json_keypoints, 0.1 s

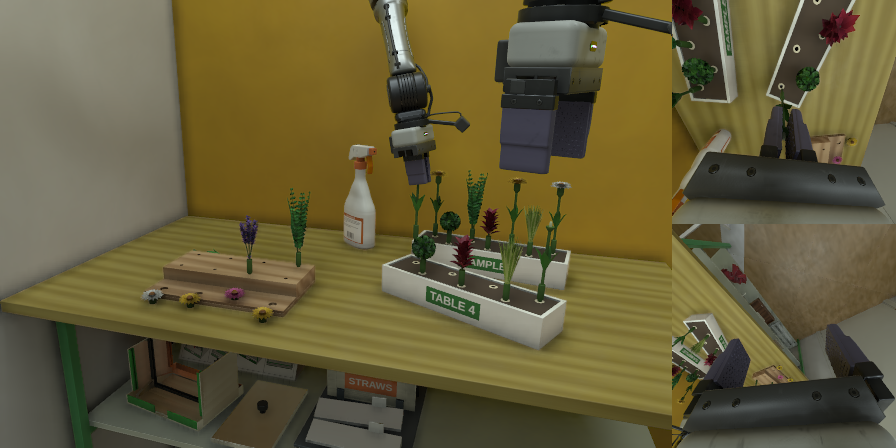R 605 57 387, 0 0 -100, 0 -100 0, 94. L 220 507 241, 21 3 -98, 12 -99 0, 9. Base. Camera 753 -421 454, -60 74 -28, 78 63 1
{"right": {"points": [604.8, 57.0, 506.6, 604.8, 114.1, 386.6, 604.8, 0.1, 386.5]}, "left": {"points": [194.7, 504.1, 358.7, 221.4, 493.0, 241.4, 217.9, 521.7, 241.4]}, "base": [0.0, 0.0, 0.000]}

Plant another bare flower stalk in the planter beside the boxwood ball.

{"left": {"points": [195.3, 505.5, 351.7, 221.5, 498.6, 234.4, 219.0, 518.8, 234.4]}, "base": [0.0, -0.1, 0.000]}
